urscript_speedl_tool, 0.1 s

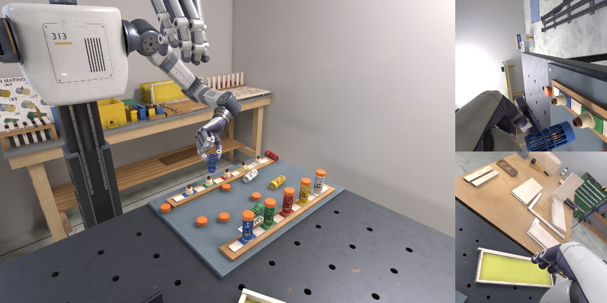R -77 41 467, 0 100 0, 65 0 -76, 96, tips 15 -12 123, 21 106 124, 4 106 125, -13 107 122, -28 104 102. L -48 394 781, 24 61 -75, 95 0 31, 10, tips 15 -29 124, 15 -63 125, 7 -45 63, -10 -43 56, -22 -42 51. Base. Camera 1378, 0 43 90, 100 -1 0

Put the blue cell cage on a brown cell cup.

speedl(in_tool([0.000, 0.000, 0.000, 0.00, 0.00, 0.00]), a=5) # right
rq_move(0) # right
set_thumb([0.000, 0.000, 0.000]) # right
set_index([0.000, 0.000, 0.000]) # right
set_middle([0.000, 0.000, 0.000]) # right
set_ring([0.000, 0.000, 0.000]) # right
set_little([0.000, 0.000, 0.000]) # right
speedl(in_tool([-0.041, -0.182, 0.072, 0.62, -0.54, 0.35]), a=5) # left
rq_move(255) # left
set_thumb([0.000, 0.000, 0.000]) # left
set_index([0.000, 0.000, 0.000]) # left
set_middle([0.000, 0.000, 0.000]) # left
set_ring([0.000, 0.000, 0.000]) # left
set_little([0.000, 0.000, 0.000]) # left
set_base([0.000, 0.000, 0.00])
